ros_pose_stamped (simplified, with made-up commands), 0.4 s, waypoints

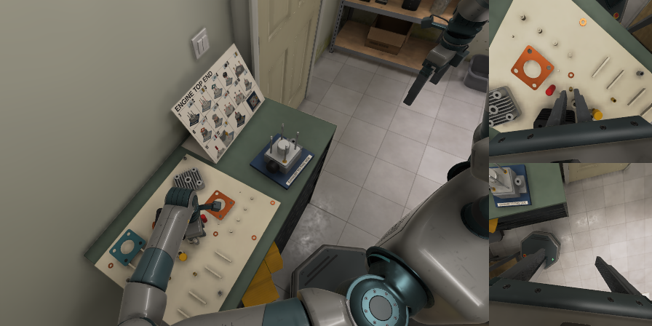R 354 -400 328, 0 0 -100, 0 -100 0, 128. L 525 399 66, 0 0 -100, -91 41 0, 19. Base. Camera 168 412 988, 44 -27 -86, -62 -78 -6
right_pose: {position: {x: 0.3535, y: -0.3996, z: 0.3279}, orientation: {x: 1.000, y: 0.000, z: -0.001, w: 0.000}}
right_gripper: {position: 0.1280}
left_pose: {position: {x: 0.5254, y: 0.3989, z: 0.0663}, orientation: {x: 0.545, y: -0.838, z: 0.002, w: 0.002}}
left_gripper: {position: 0.0190}
base: {forward: 0.0000, left: 0.0000, turn_left: 0.000}

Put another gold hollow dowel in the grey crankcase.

right_pose: {position: {x: 0.3535, y: -0.3996, z: 0.3278}, orientation: {x: 1.000, y: 0.000, z: -0.001, w: -0.001}}
left_pose: {position: {x: 0.5246, y: 0.3989, z: 0.0298}, orientation: {x: 0.545, y: -0.838, z: 0.003, w: 0.001}}
base: {forward: 0.0001, left: 0.0002, turn_left: 0.000}
